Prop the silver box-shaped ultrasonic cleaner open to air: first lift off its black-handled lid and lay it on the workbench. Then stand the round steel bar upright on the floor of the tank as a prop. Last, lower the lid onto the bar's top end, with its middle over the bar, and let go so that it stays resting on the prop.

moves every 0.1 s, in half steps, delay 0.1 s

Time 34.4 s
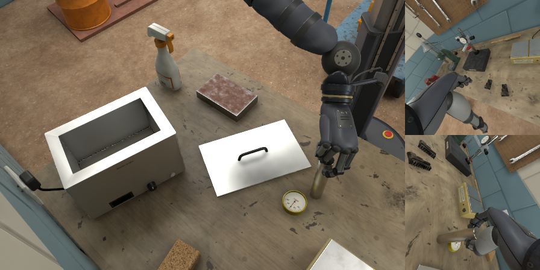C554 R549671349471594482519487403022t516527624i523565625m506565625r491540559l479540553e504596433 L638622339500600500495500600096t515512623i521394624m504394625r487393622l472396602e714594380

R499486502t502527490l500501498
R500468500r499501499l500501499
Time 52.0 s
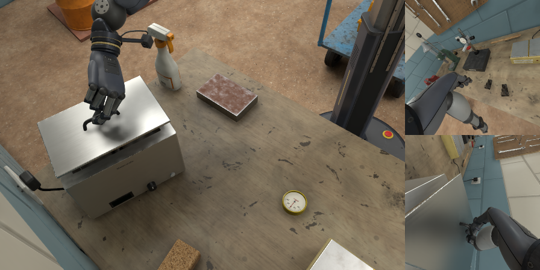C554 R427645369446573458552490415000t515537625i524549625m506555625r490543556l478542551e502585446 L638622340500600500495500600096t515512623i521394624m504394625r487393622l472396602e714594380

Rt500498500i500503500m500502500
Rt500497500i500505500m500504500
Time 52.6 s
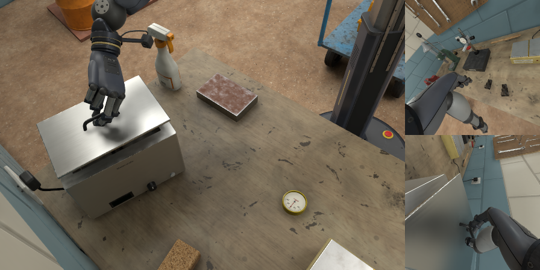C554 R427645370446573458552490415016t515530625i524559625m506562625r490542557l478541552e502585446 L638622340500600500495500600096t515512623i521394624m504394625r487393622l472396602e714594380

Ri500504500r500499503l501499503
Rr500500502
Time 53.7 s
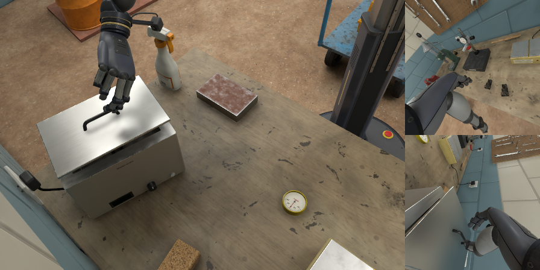C554 R436636375446573458552490415033t515523625i524571625m506571626r490541566l479540559e505565452 L638622339500600500495500600096t515512623i521394624m504394625r487393622l472396602e714594380

R575458544i500516500l500499500e539424551
R558470530e530448539
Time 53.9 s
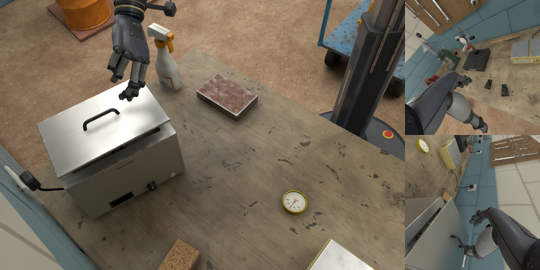C554 R444630380446573458551490415061t515509625i524585626m506585626r490540566l479540559e510555458 L638622340500600500495500600096t515512623i521394624m504394625r487393622l472396602e714594380

R538482517e521468525
R518492506e511486509
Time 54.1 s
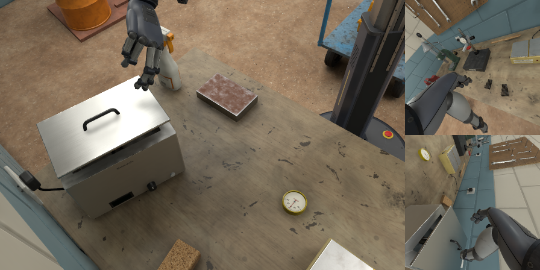C554 R451626385445573458551490415077t515500625i524593626m506593626r490540566l479539559e514547464 L638622340500600500495500600096t515512623i521394624m504394625r487393622l472396602e714594380

R504498501e504496501
Re500500497
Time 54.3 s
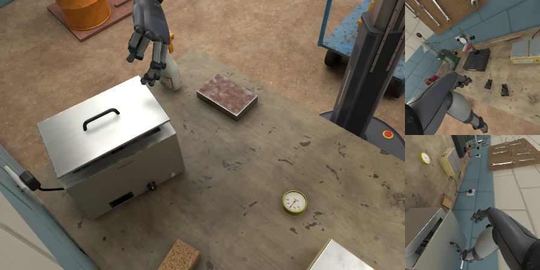C554 R453626385446573458552490415078t515500625i524593626m506593626r490540566l479539559e515547465 L638622340500600500495500600096t515512623i521394624m504394625r487393622l472396602e714594380

hold
hold
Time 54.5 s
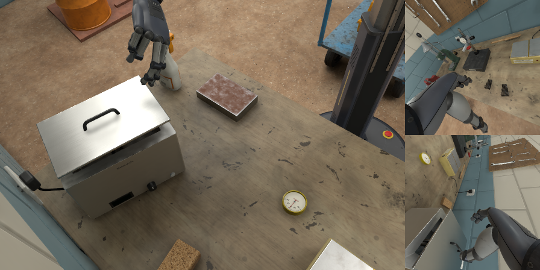C554 R452626385446573458552490415078t515500625i524593626m506593626r490540566l479539559e515546465 L638622339500600500495500600096t515512623i521394624m504394625r487393622l472396602e714594380

hold
hold
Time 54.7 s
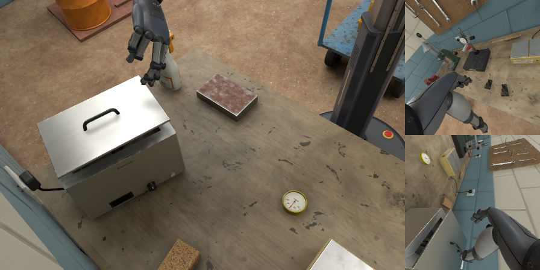C554 R453626385446573458552490415078t515500625i524593626m506593626r490540566l479539559e515547465 L638622340500600500495500600096t515512623i521394624m504394625r487393622l472396602e714594380

hold
hold
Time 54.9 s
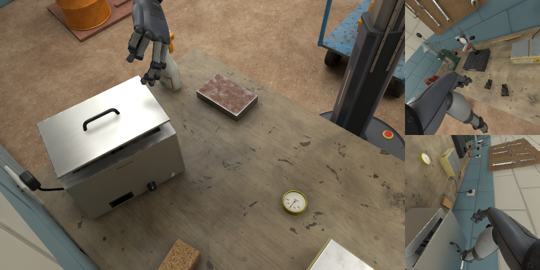C554 R453626385446573458552490415078t515500625i524593626m506593626r490540566l479539559e515547465 L638622340500600500495500600096t515512623i521394624m504394625r487393622l472396602e714594380

hold
hold
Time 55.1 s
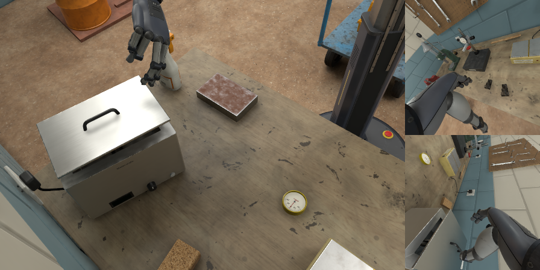C554 R453626385446573458552490415078t515500625i524593626m506593626r490540566l479539559e515547465 L638622339500600500495500600096t515512623i521394624m504394625r487393622l472396602e714594380

hold
hold
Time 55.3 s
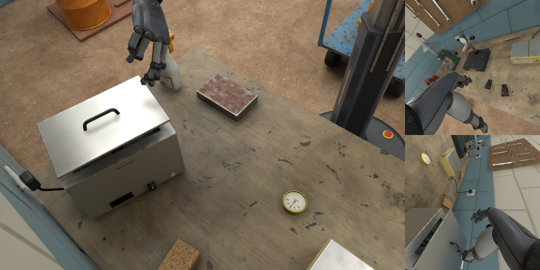C554 R453626385446573458552490415078t515500625i524593626m506593626r490540566l479539559e515547464 L638622340500600500495500600096t515512623i521394624m504394625r487393622l472396602e714594380

hold
hold
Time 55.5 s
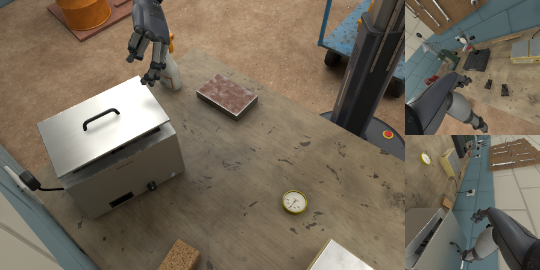C554 R453626385446573458552490415078t515500625i524593626m506593626r490540566l479539559e515547464 L638622340500600500495500600096t515512623i521394624m504394625r487393622l472396602e714594380

done
